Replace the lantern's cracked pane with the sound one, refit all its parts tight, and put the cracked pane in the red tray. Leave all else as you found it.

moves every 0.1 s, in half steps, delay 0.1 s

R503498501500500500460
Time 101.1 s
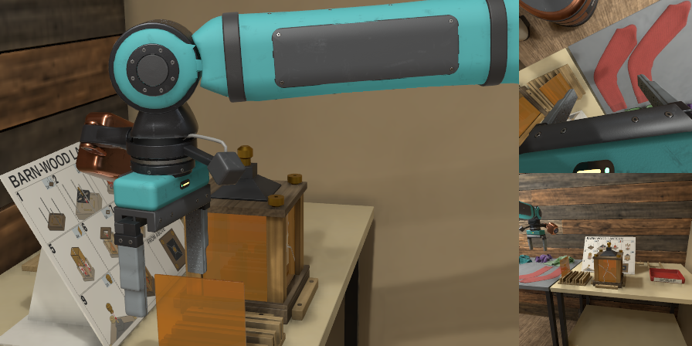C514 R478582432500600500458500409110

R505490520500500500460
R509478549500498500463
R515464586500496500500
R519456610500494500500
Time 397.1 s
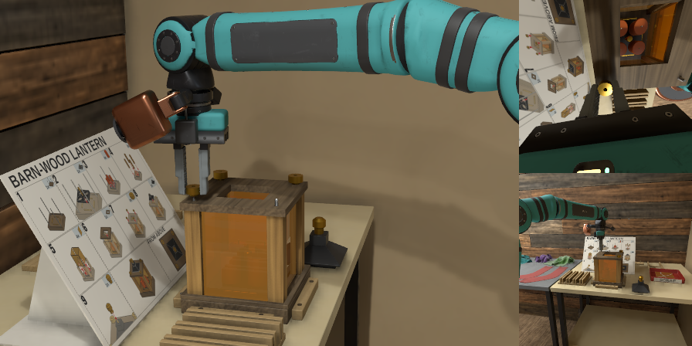C514 R476585536500600500599500488023

R502508498500546500500
R500504498500588500500
R502500498500622500500
R502500499500636500500
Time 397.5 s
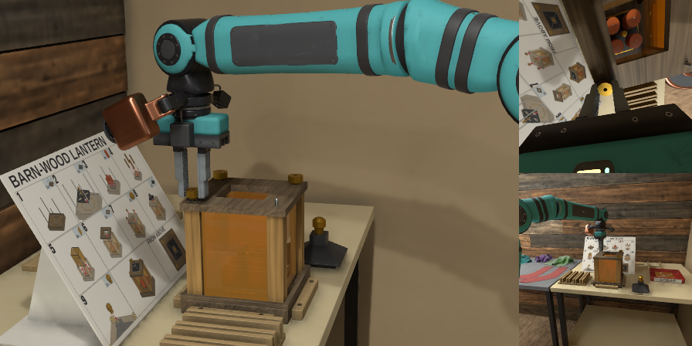C514 R476586536500600500587500451023

R502500499500642500500
R502500499500642500500
R504498498500642500500
R504498497500642500500
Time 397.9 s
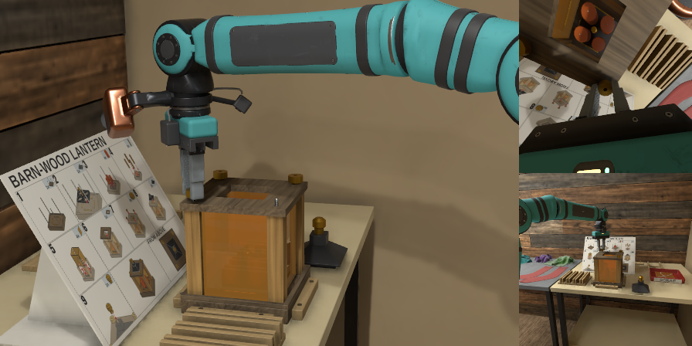C514 R476586536500600500535500406023

R503498497500642500500
R504498498500642500500
R504498497500642500500
R503498497500642500500
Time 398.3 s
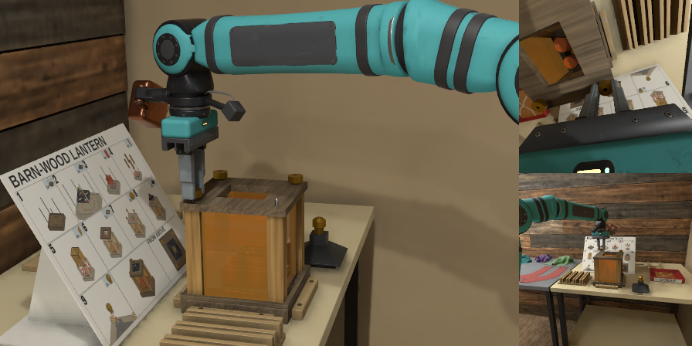C514 R476586537500600500447500415023

R502498496500642500500
R503498497500642500500
R502498497500642500500
R502498496500642500500
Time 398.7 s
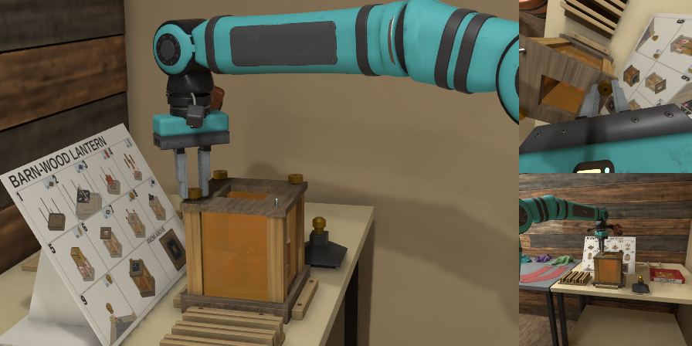C514 R476586537500600500402500481023

R503498496500642500500
R502498496500642500500
R501498496500642500500
R501496497500642500500
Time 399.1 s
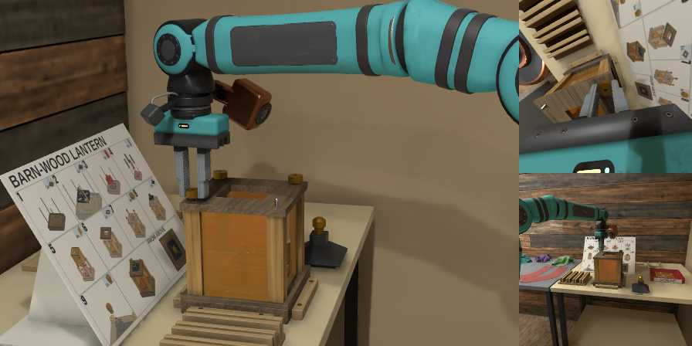C514 R477586537500600500413500550023

R500496497500642500500
R500496497501642501500
R501496498502642501500
R501496498500634500500
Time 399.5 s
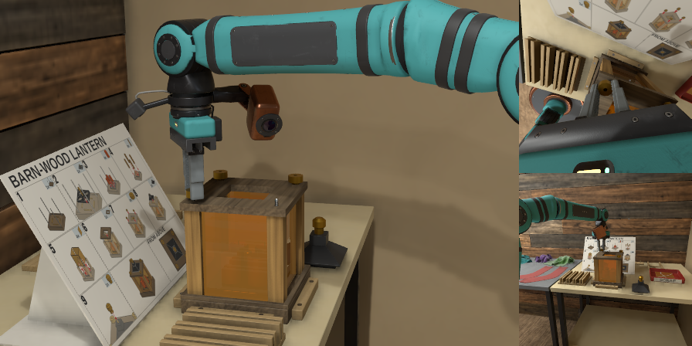C514 R477586537500600500477500597023

R500496498500596502500
R500496498500552502500
hold
hold
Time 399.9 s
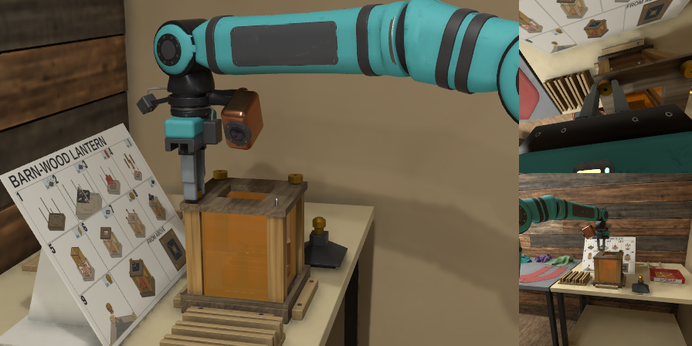C514 R477586536500600500529500596023

hold
hold
R500496500501492502510
R500496500501480502500
R500496500501442502500
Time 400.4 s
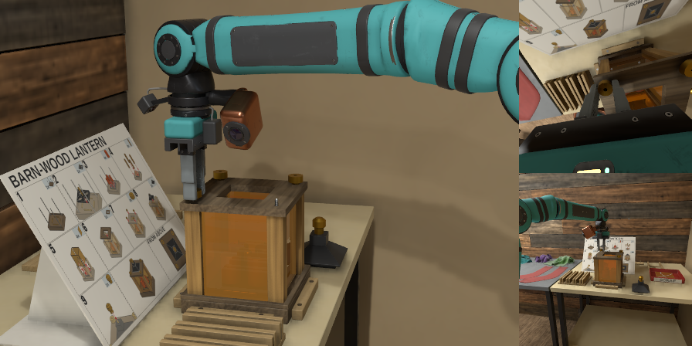C514 R476586537500600500526500597033

R501498498500402500500
R502498498502372500500
R502498498502360500500
R500498498502358500500
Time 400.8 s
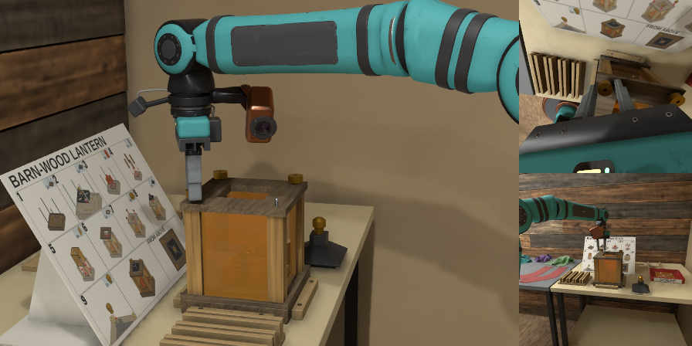C514 R476586537500600500465500594033

R501496498500356500500
R501496498501356498500
R501498499501356499500
R502498496503358501500
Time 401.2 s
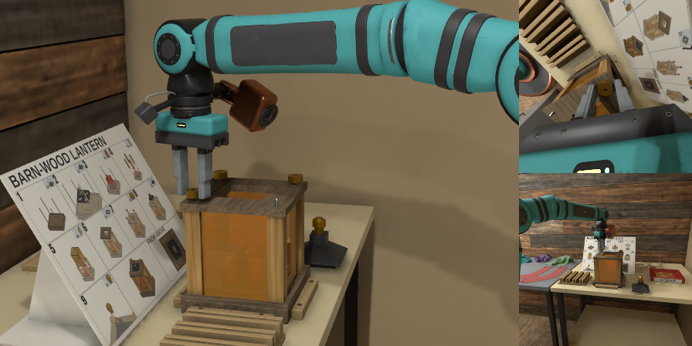C514 R476586537500600500407500537033

R501498497501358502500
R502496498500358502500
R502496498500358500500
R502498499502358500500
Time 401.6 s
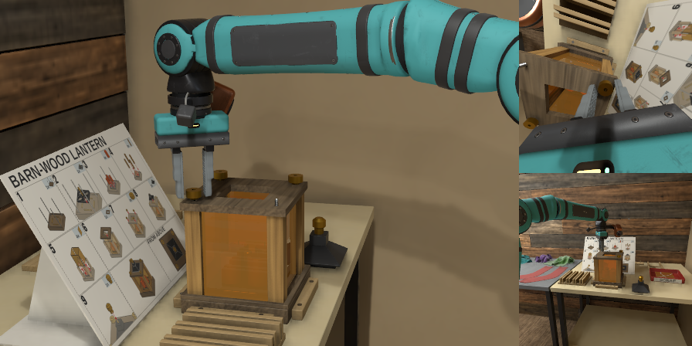C514 R476586537500600500406500467033

R501498498502356501500
R501498498502356501500
R501498499500356500500
R502498499500358500500
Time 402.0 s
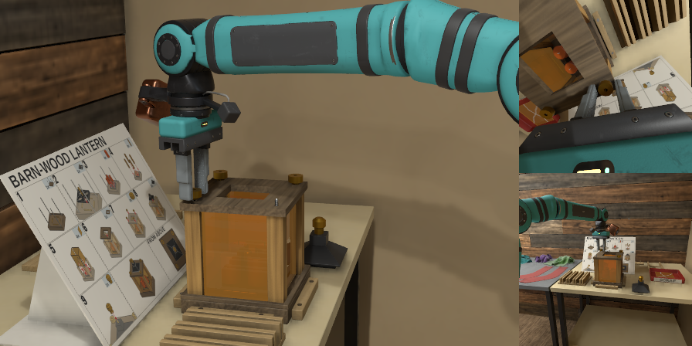C514 R476586537500600500470500405033

R501496497500358500500
R502496498500358500500
R502496498500358500500
R503498499500358500500
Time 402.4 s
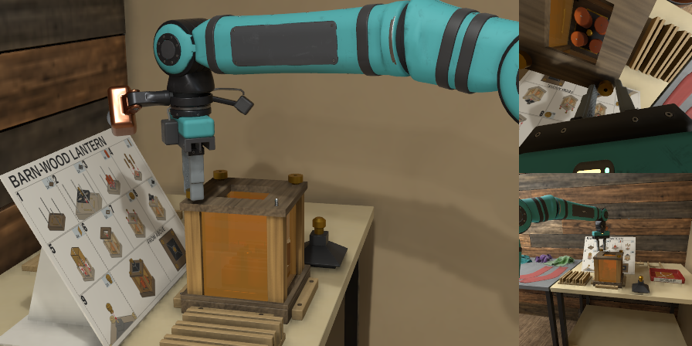C514 R476586537500600501540501409033

R501498498500358500500
R501498499500356500500
R500498497500356500500
R501498497499356498500
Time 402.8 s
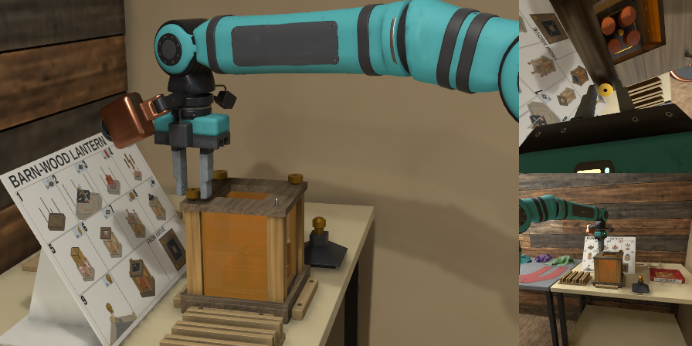C514 R477586537499600501597501478033

R502498498500364498500
R500496498500394498500
R500496498500434500480
R501496498500478500500
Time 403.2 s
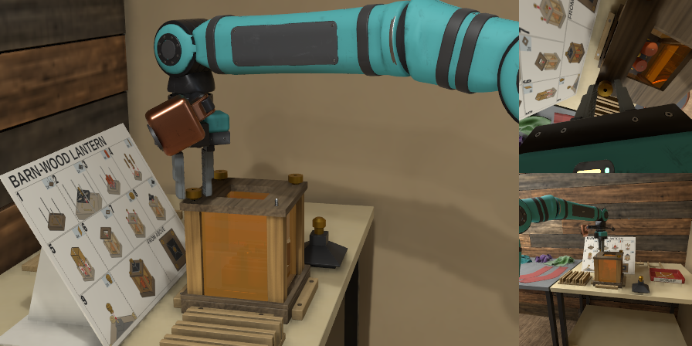C514 R476586537500600500591500542024

R503498499500516500500
R503498499500564500500
R503498499500604500500
R503498499500630500500
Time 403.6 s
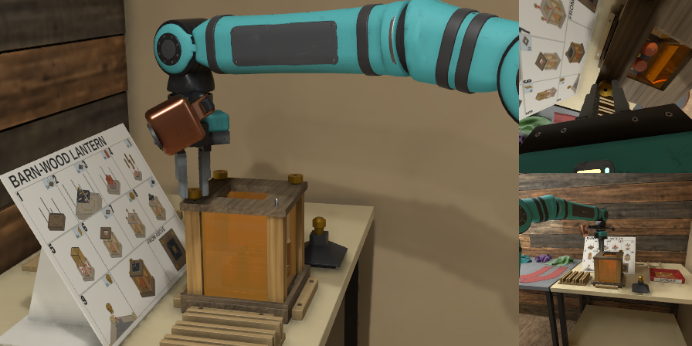C514 R476586537500600500598500518023

R502498498500640500500
R502498498500642500500
R502498498500644500500
R502498499501644502500
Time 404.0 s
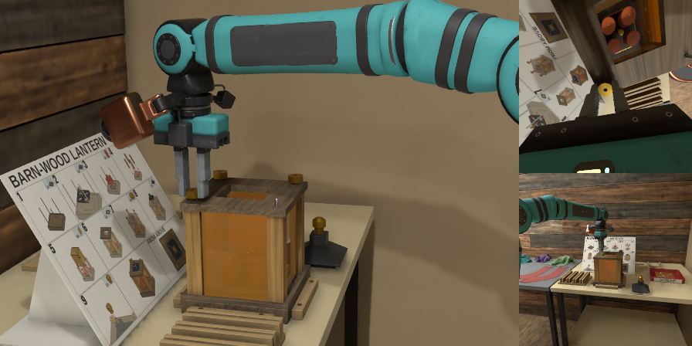C514 R476586537500600500581500441023

R502498499501644502500
R501498499500644500500
R501498498500644500500
R503498499500644500500
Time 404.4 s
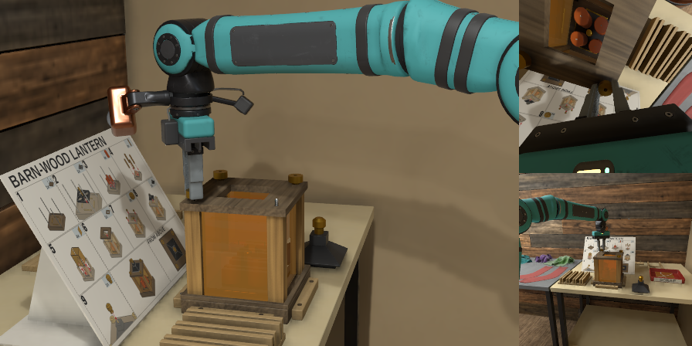C514 R476586537500600500511500401023

R502498498500644502500
R502498500500644502500
R502498499500644500500
R502498499500644500500
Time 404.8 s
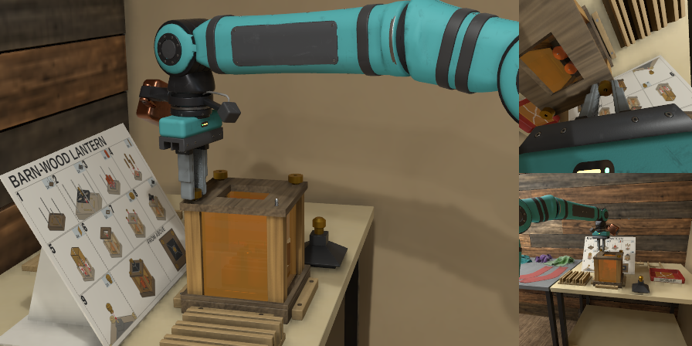C514 R476586537499600500442500419023

R501498499500644500500
R501498498500644500500
R503498499500644500500
R502498498500644500500
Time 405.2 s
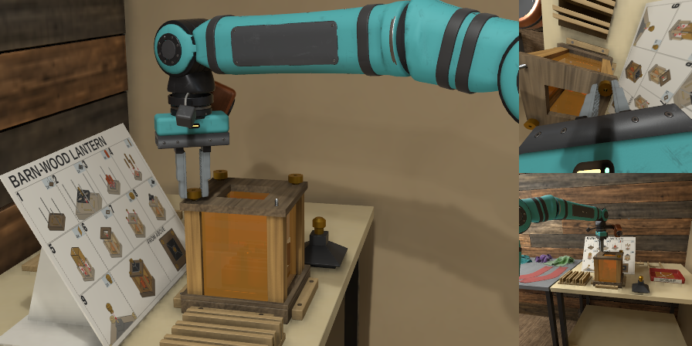C514 R476586537500600500400500498023

R502498500500642500500
R502500500500642500500
R502500499498644501500
R502500499498644501500
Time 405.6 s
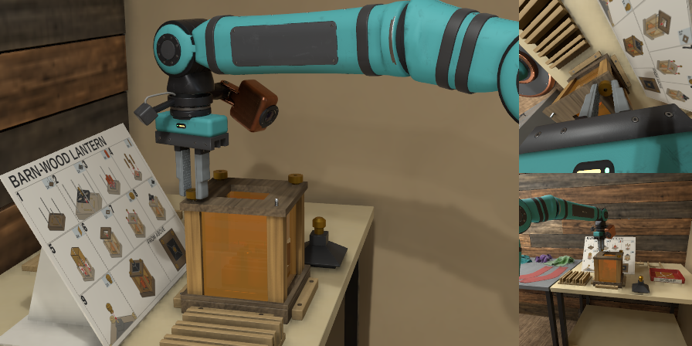C514 R476586537500600501424500565023

R501500499499644501500
R503500499500644500500
R503500499500636500500
R502500498500598502500
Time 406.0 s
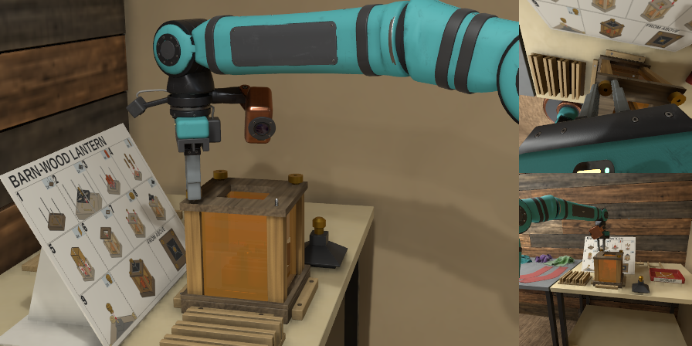C514 R476586537500600500496500600023

R502500500500554502500
hold
R502498499500504500500
hold
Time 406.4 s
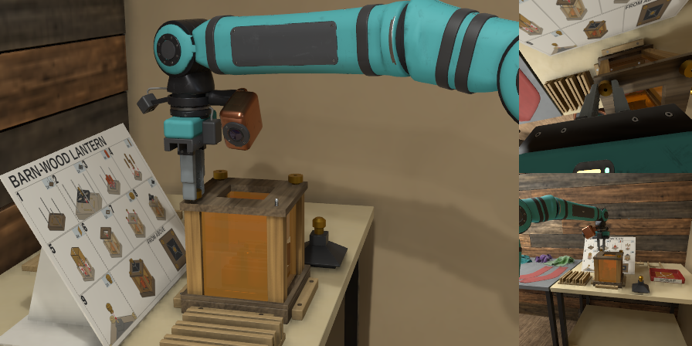C514 R476586537500600500529500596023

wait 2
R502498499500492500510
R502498499500480500500
R501498498500442500500
R501498498500402500500
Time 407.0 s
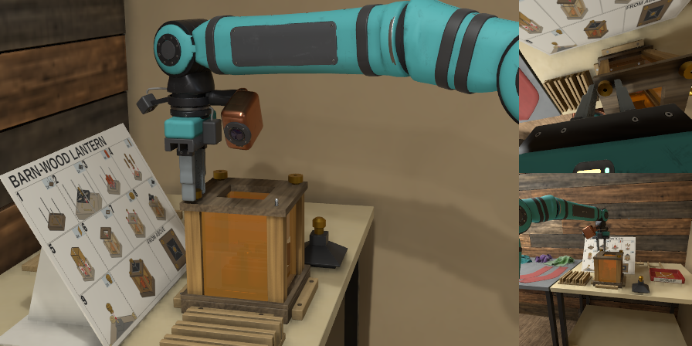C514 R476586537500600500523500597033

R502498498500372500500
R502498498500360500500
R502498498502358500500
R501498498502358501500
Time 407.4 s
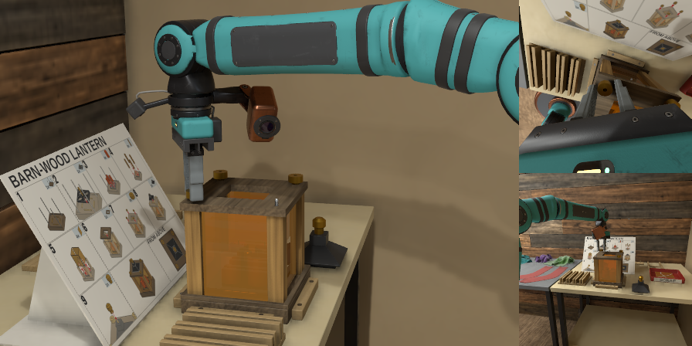C514 R477587537500600499455500589033

R501496498502358501500
R500496497501356499500
R501498497502356499500
R501498497502356499500
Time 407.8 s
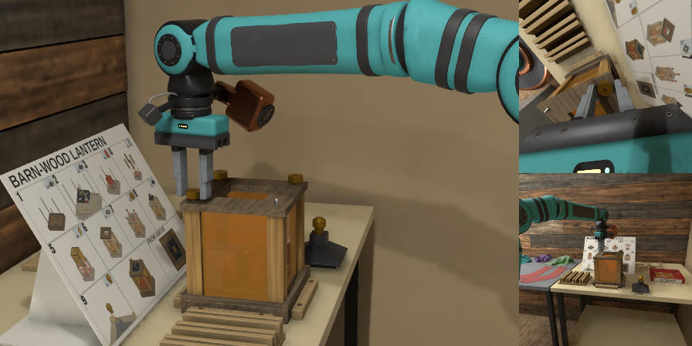C514 R476586537500600500407500537033

R502498498500358502500
R502496498500358502500
R502496499500358500500
R503498499502358501500
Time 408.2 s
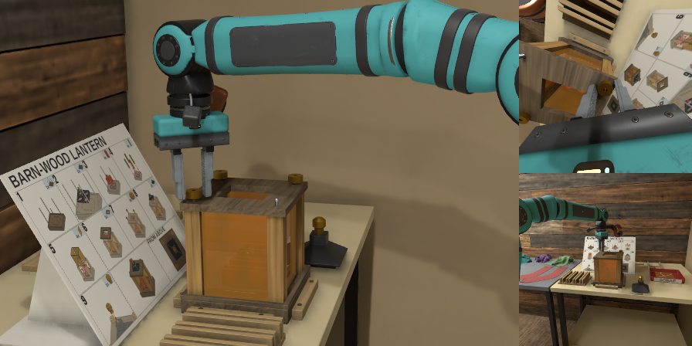C514 R476587537500600500410500457033

R501498498500358500500
R502498499500358500500
R501496497500356500500
R501498497500356500500
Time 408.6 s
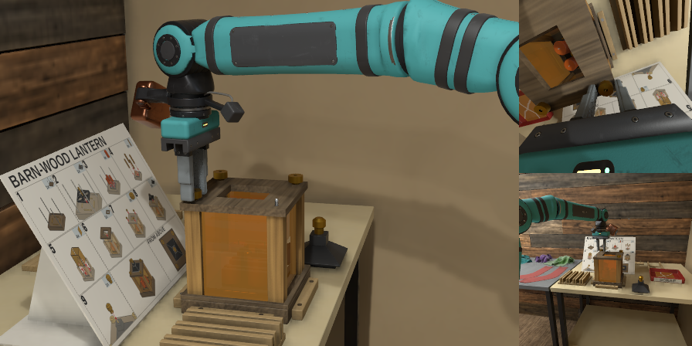C514 R476587537500600500470500405033

R502498498500356502500
R502498498500358500500
R503498499500358500500
R501496498500358500500
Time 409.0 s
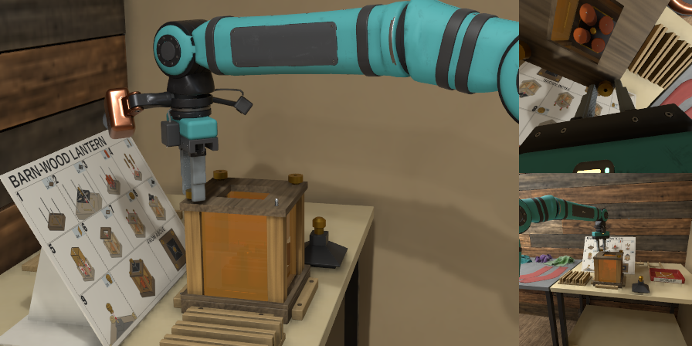C514 R476587537500600501550501413033

R501496499499358499500
R502496499499358498500
R502498499499358498500
R502498498500362500500
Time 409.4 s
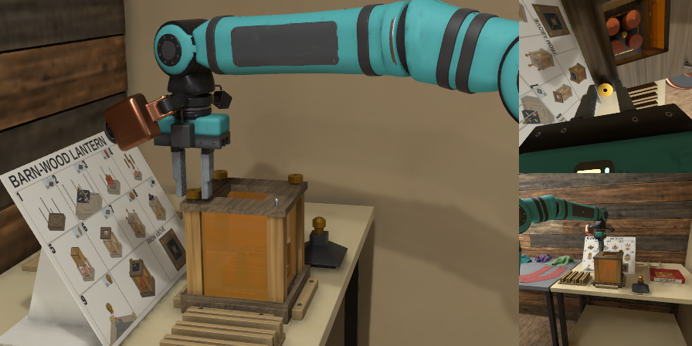C514 R477586537500600500599500487033

R500498498500394500500
R500498498500432500480
R501498498500478500500
R501498498500516500500
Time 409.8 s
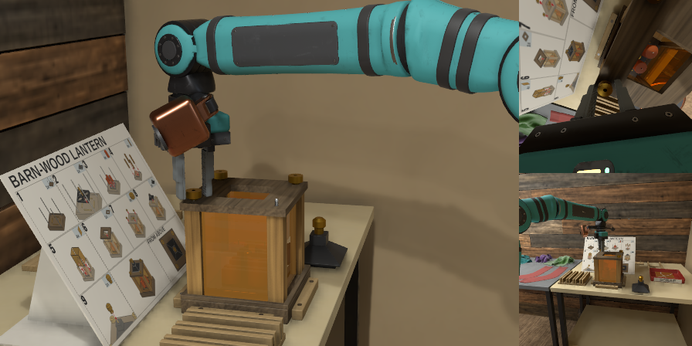C514 R476587537500600500590500544024

R501498498500564500500
R501498498500604500500
R503498499500630500500
R502498498500640500500
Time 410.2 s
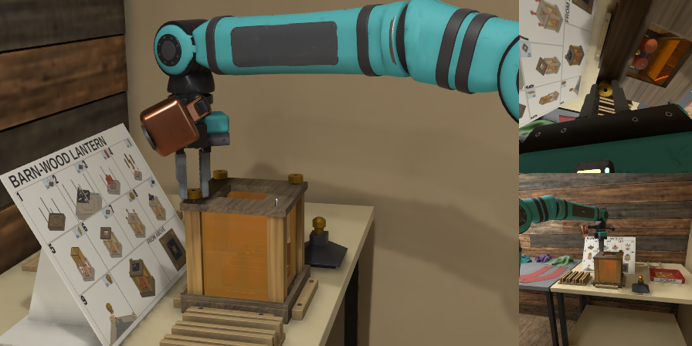C514 R476587537500600500598500518023

R502498498500642500500
R502498498498644500500
R501498497498644501500
R502498499498644501500
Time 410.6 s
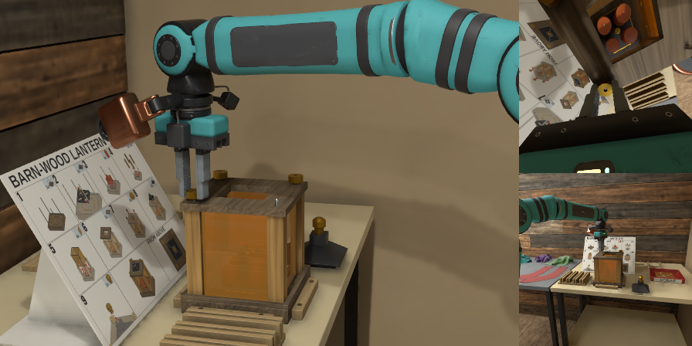C514 R477587537500600500574500433023

R501498499500644500500
R501498498500644500500
R501498498500644500500
R500498498500644500500
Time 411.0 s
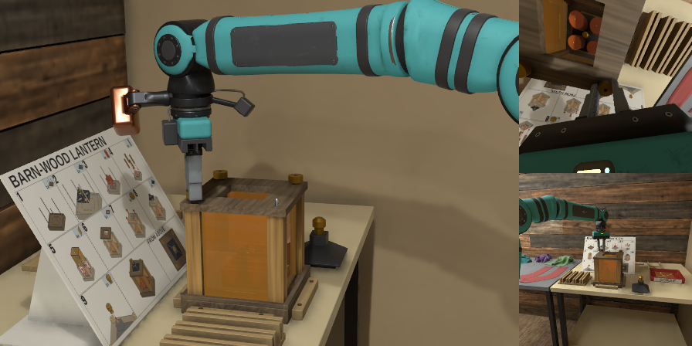C514 R477587537500600500500500400023

R502498498500644500500
R502498499500644500500
R502498499500644500500
R502498499500644500500
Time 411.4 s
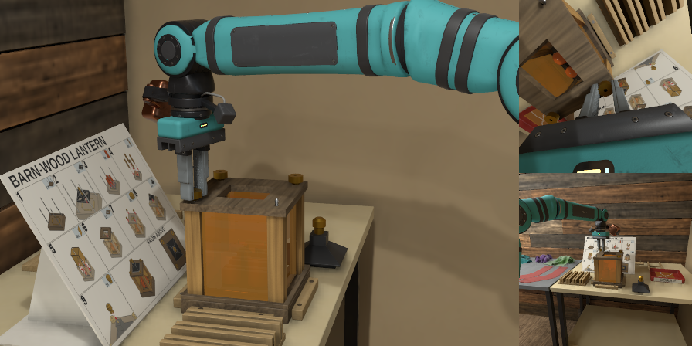C514 R477587537500600500427500432023

R501498498500644500500
R501498498500644500500
R502498500500644500500
R502498500500644500500
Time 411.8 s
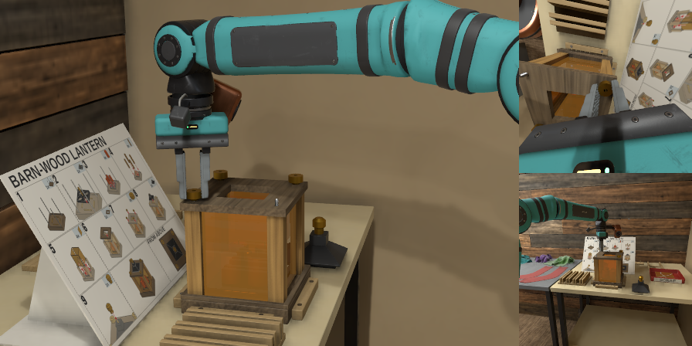C514 R476587536500600500400500498023

R502498500500644500500
R502498499500644500500
R502498499500644500500
R501498499500644500500
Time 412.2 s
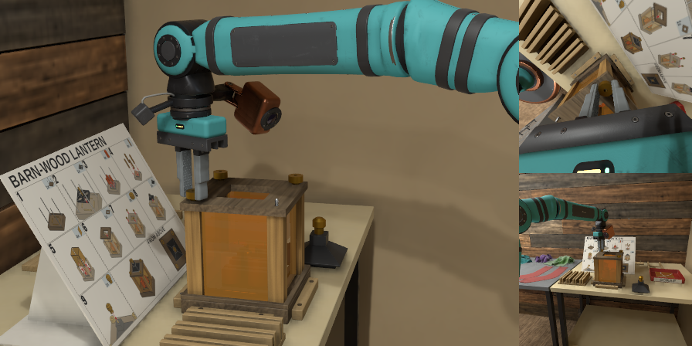C514 R476587537500600500431500572023

R503498499500644500500
R503498499500636500500
R502498498500598500500
hold
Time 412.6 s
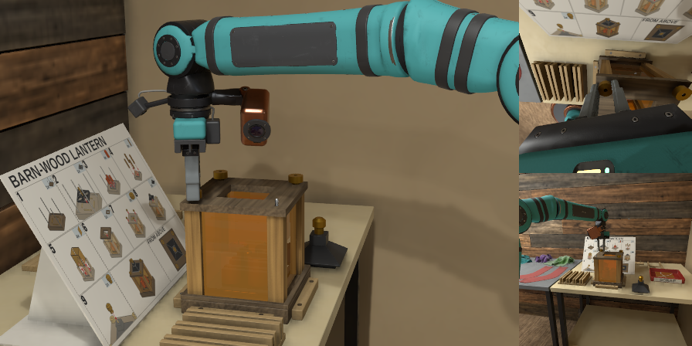C514 R476587537500600500506500600023

hold
hold
hold
hold
R502498499500494500510
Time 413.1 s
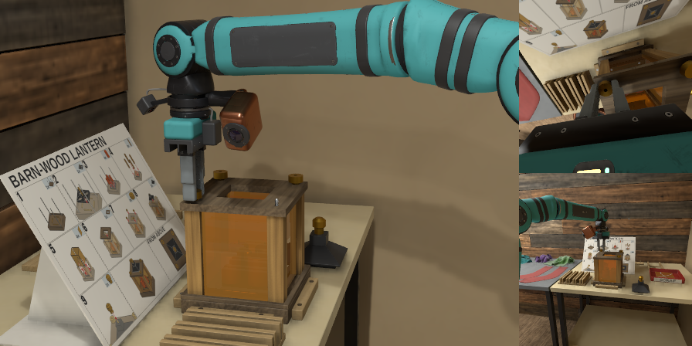C514 R476587537500600500529500596023

R502498499500480500500
R502498499500442500500
R501498498500402500500
R502498498500374500500
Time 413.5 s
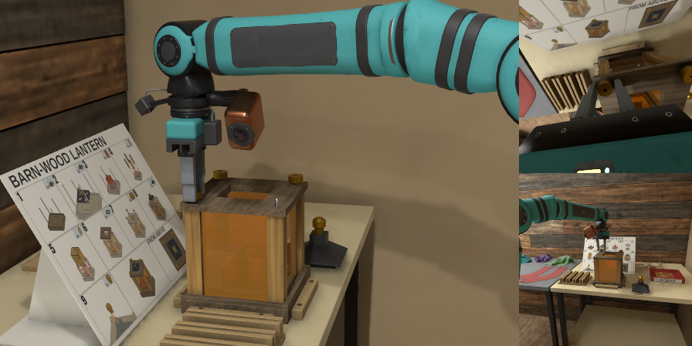C514 R477587537500600500518500598033

R502498498500362500500
R500498498500358500500
R501498498502356501500
R501498498502356501500
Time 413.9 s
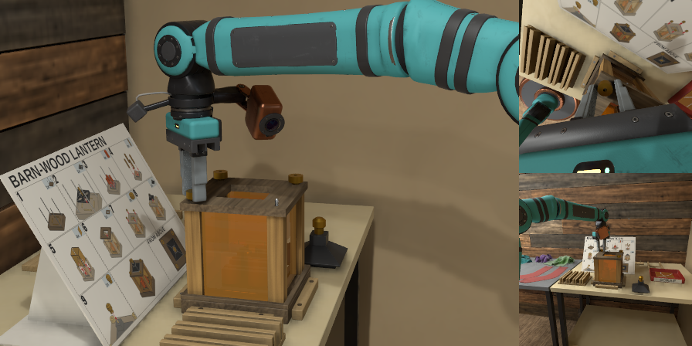C514 R476587537500600499438500578033

R503496497501358501500
R502496496500358500500
R501496497502358499500
R500498498502356500500
